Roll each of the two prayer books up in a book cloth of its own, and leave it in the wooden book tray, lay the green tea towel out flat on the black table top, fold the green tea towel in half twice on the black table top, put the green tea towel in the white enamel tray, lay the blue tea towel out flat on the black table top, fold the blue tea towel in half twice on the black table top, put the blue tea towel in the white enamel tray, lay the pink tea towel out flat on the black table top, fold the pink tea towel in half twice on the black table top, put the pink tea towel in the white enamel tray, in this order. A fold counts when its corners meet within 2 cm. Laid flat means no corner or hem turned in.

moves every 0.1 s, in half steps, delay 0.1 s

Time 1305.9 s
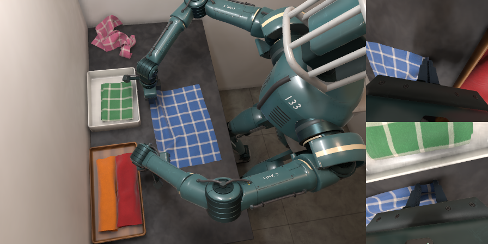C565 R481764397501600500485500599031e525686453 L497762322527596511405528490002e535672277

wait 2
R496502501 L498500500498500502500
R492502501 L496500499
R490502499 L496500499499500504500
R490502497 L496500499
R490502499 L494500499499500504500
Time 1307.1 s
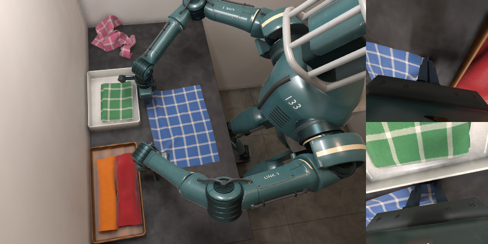C565 R477764396501600500485500599031e523687450 L495762321520598508403521489002e535670277

R492502499 L496502499
L496500499500500502500
R496502501 L498500498500500502500e501504494
Le501504494
L500502500
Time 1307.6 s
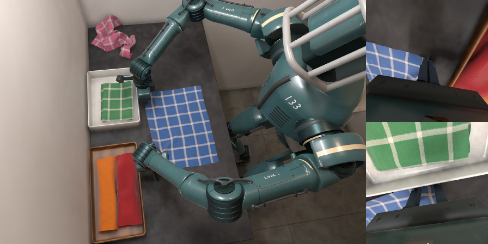C565 R475764396501600500485500599031e523687449 L494762321518598508402519489002e535671276

hold
hold
R498498500 L500500500500500500510
R498494500 L498498498500500500512
R500490500
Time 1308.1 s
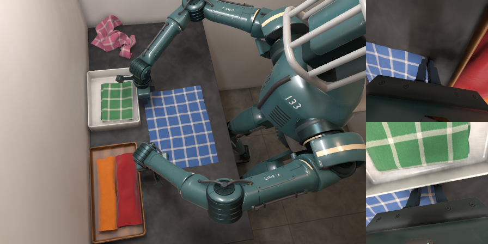C565 R475763396501600500485500599031e523687449 L494762321518598508402519489014e535671276

R500486500 L498498498500500500504
R500484500 L498498500
R500484500 L498498498
R500486500 L497498496
R502486500 L497498492
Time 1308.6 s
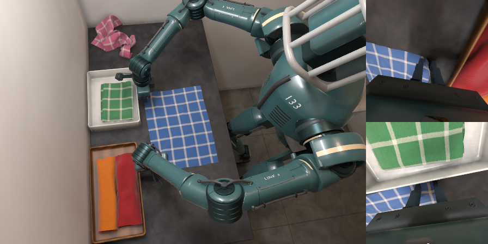C565 R475759396500600500485500599031e523685450 L493762320518598508402519489018e535671276

R504484499 L496496488498500502500
R504482501 L498494484
R504482501 L498494484500500502500
R506482501500500500503 L498496484501500504503
R508484501 L500494486
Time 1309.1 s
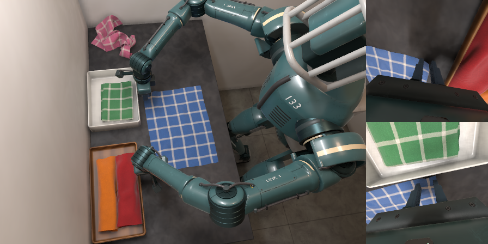C565 R477754397500600500485500599034e524683452 L492761316516598508402516489021e536669273

R510484501 L500492488499500504500
R510486501 L501488492499502504500
R514486500 L501486494499504504500
R518486500 L501482494499504504500
R522486497 L501478494499504504503
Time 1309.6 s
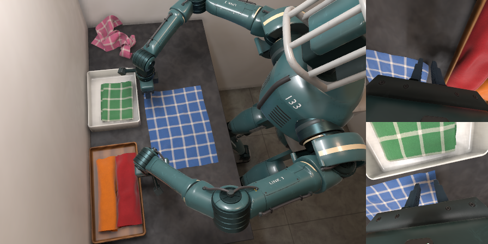C565 R481750397500600500485500599034e525681454 L493756314512599506401512491021e538665271

R526488496 L503476495499508504500
R528490496500498502500 L504476497499508506500
R528492496e505492509 L504480499499508504500
R527496494500498500503e505490509 L502484500499510504500
R527498494 L500490500501512504500
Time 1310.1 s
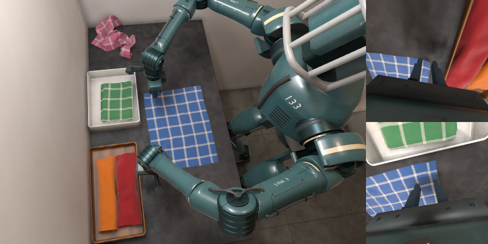C565 R488748395499600500483500599037e527679457 L494751313508600504400508500024e540661268

R529500494 L501492504500512502503
R531500492 L499494508500512502500
R533502491 L498494512500514502504
R533502489 L498494514500516502500
R535502489 L498494516501516504500
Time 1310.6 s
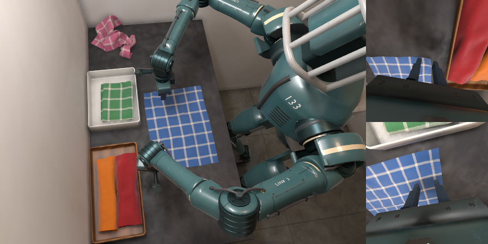C565 R497748393499600500483500599037e528680459 L493749316506600504401506513028e540660269

R535502489 L499496520501516504500
R537502489 L499496522500518502500
R537504487 L497498525500520502500
R536504485 L497498525500520502503
R536502485500498500500 L498496527500520502500
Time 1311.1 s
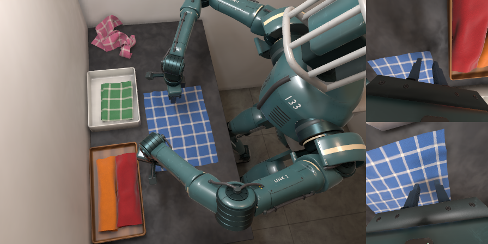C565 R506749390499600500483499599037e529681460 L493749322504600503404503529031e538660273

R534502485 L496496527500522502500
R534504485e495496495 L496498527500522502500
R534504485 L498498527500520502500
R532502485 L498498529500520502500
R531502488 L496498527500520500500
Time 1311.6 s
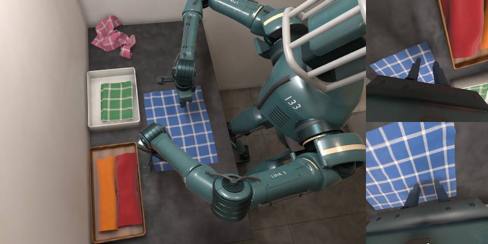C565 R515750386499600500483499598037e528681458 L492748329503600503412502547031e536661277

R529504488 L495500525500520500500
R526504486 L497500525500520502503
R524504487 L497500525500520502500
R522504487500498500500 L495502525500520502500
R522506487 L495504525500522500500
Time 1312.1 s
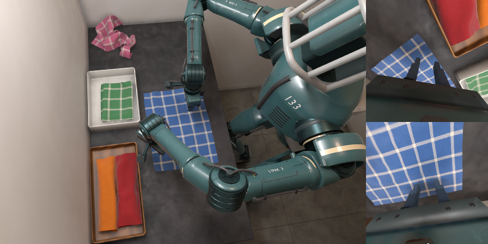C565 R522751383499600500482499598037e526682456 L491748336503600502422501563034e534663283

R522506487 L496506527498524500500
R524506487 L496508529500524502500
R524506487 L496508531500524502503
R522508487 L496510529500524502500
R522508485500498500500 L496512531500524500500
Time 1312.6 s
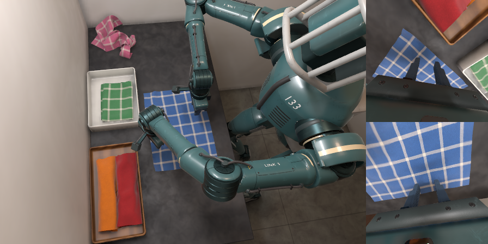C565 R529753379499600501482499598037e524684452 L489750345502600501441500580037e532666289

R520508485 L496512531500524500500
R520508487500500500503 L496512529500522502500
R520508487 L496512529500522502500
R518508487 L496512529500524500500
R518508487 L494512527500522500500
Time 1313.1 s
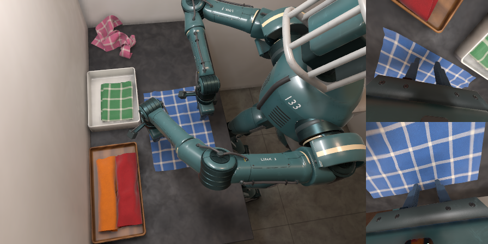C565 R534755375499600501481499598040e522687447 L488753352502600501458500591037e531670297

R516508488498498500500 L496512527500520500503
R514506488 L497510523500518502500
R513506490500500502500 L497510523500518502500
R513506490e492498483 L496510519500516500500
R511506492e494498487 L498510516500512500500
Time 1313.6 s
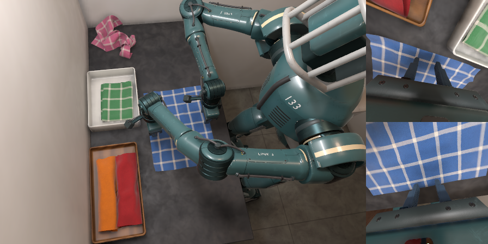C565 R538757372498600500481499598040e521689443 L487756358502600501474500597040e531674303

R507504493 L498506512500510500500
R505502495 L497504510498508500500
R504502497 L499502506
R502500500
hold
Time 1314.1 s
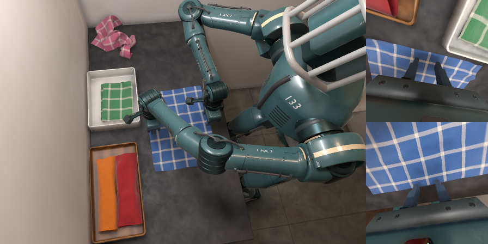C565 R539758371498600500481499598040e520689442 L487757361502600500480500598040e531676306

hold
R500500500
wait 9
L501500490
L503500479
L504500471
L506500467500502502500
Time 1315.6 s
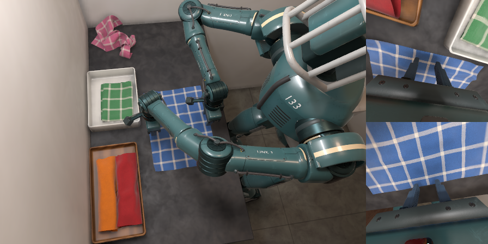C565 R539758371498600500481499598040e520689442 L487757358501600500480500598040e531674303

L505500461
L506500457
L506500455
L506500453
L506500453
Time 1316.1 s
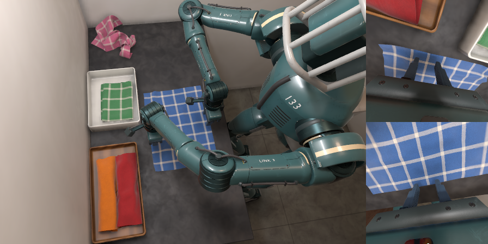C565 R539758371498600500481499598040e520689442 L489757345500600500480500598040e532671291

L508500453
L506500455500500502500
L504500457
L505500461
L506500467
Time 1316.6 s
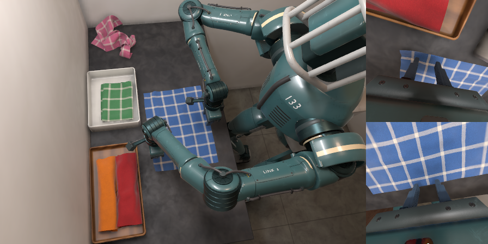C565 R539758371498600500481499598040e520689442 L491757334499600500480499598040e534669280

L504500473
L501502480
L500504486
L501508490
L501514492
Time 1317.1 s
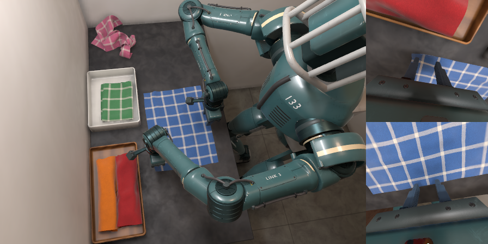C565 R539758371498600500481499598040e520689442 L491758328500600500480499598040e535669276

L501520494e499502504
L501522494e499504504
L499522496e500512500
L499520496
L499512496
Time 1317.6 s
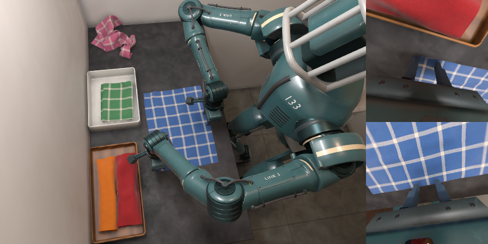C565 R539758371498600500481499598040e520689442 L491764326500600500480499598040e535672277

L500506498
hold
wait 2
L500500500
L500504500
L500506500
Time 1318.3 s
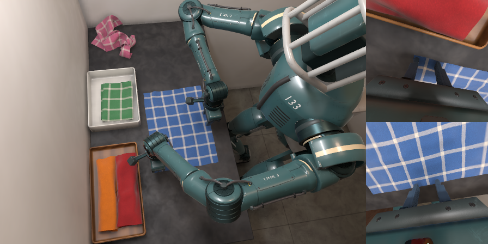C565 R539758371498600500481499598040e520689442 L491765326500600500480500598040e535672277

L500506500
L500506500
L500506500
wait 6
L500498502
L500492502
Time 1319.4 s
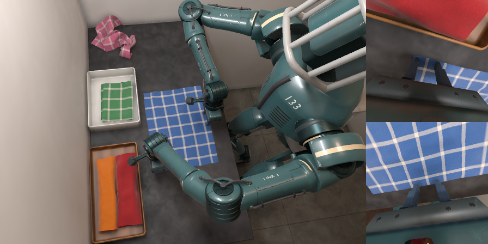C565 R539758371498600500481499598040e520689442 L491765326500600500480500598040e535673277

L500482502
L500476502
L500478502
L499486504
L499494506
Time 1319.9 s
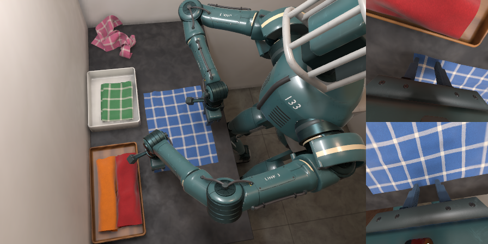C565 R539758371498600500481499598040e520689442 L491761327500600500480500598040e535670276

L498498512
L499500520
L498500527
L494502531
L495502537
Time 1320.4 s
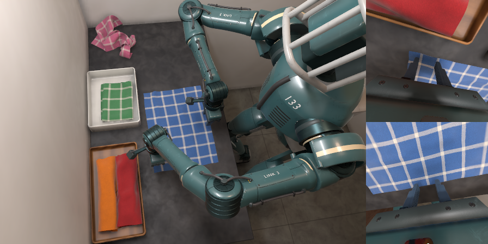C565 R539758371498600500481499598040e520689442 L490760333500600500480500598040e534671281

L494502543
L494500545
L494500547500500498500
L492502547
L492502547
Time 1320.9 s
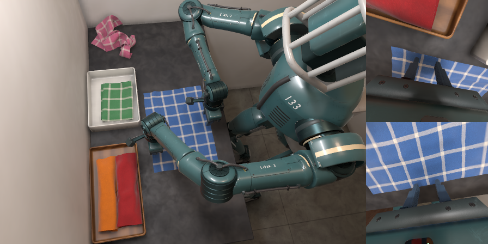C565 R539758371498600500481499598040e520689442 L489761345501600500480500598040e531674292

L494500547
L494500545
L494502541
L495502535
L496500531
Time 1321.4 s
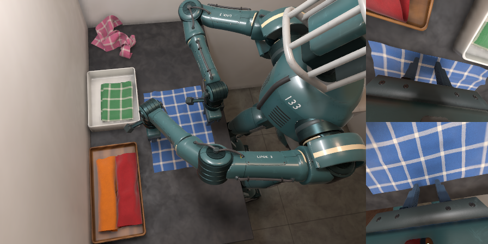C565 R539758371498600500481499598040e520689442 L487761356501600500480500598040e531677303

L497500525
L497502521
hold
hold
hold
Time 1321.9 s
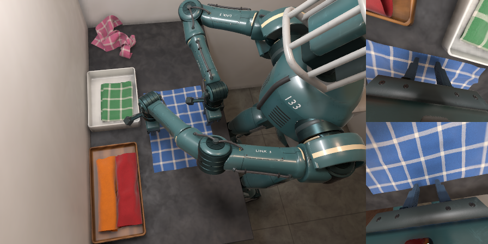C565 R539758371498600500481499598040e520689442 L486761361501600500481500598040e531678307

hold
hold
hold
L500500500500500498500
hold
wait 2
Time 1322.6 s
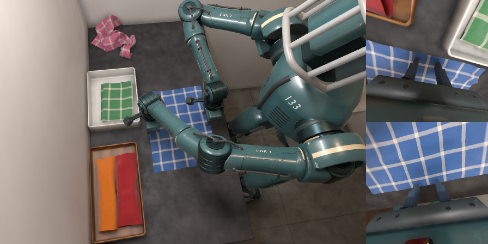C565 R539758371498600500481499598040e520689442 L486761361501600500481500598040e531679307

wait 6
R500504500
R502506500 L500504500
R502510500 L500506500
R502512500 L500508500
R502512500500498498500 L498508500
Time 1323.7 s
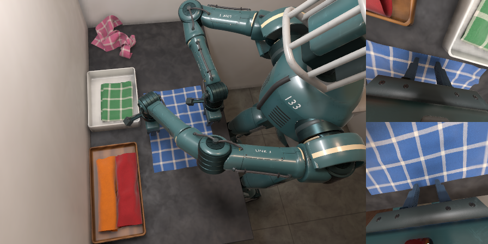C565 R540760371498600500481499598040e520691441 L486762361501600500481500598040e531679308

R500512500 L498508500
R500512500 L500508500
R502512500 L500508500
R504510499498500500500
R502506500 L500502500
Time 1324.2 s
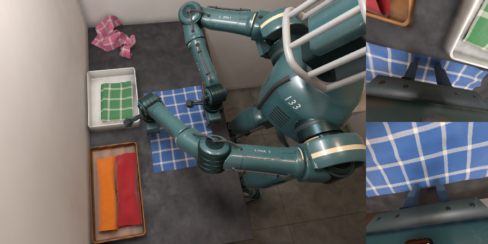C565 R540763371499600500480500598040e521692441 L486764361501600500481500598040e531681308

L500502500
hold
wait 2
R500502500 L500502500
R500504500 L500504500
R500506500 L500506500
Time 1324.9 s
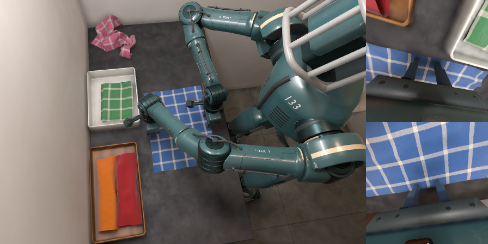C565 R540763371499600499480500598040e521693442 L486765361501600500481500598040e531681308

R500506498 L500508500
R500506498 L500508500
R500506500 L500510500
R500508502
L500508500
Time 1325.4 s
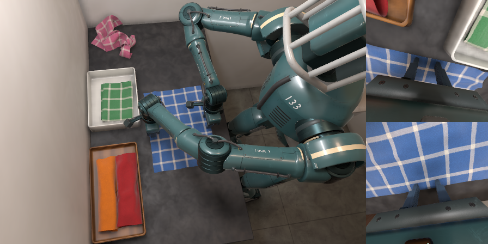C565 R540764371498600499480500598040e521693441 L486765361501600500481500598040e532682309

hold
hold
R500506500500500498494 L500508500500500500494
hold
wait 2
R498506502500500500494 L502506500500500498494
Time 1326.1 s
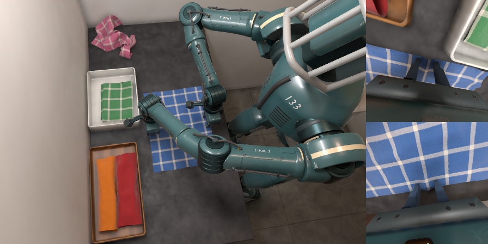C565 R540764371499600499480501598034e521693442 L486765361501600500481500598035e531682309

hold
L502508500
hold
R500506500502500500494 L502508500500500500494
hold
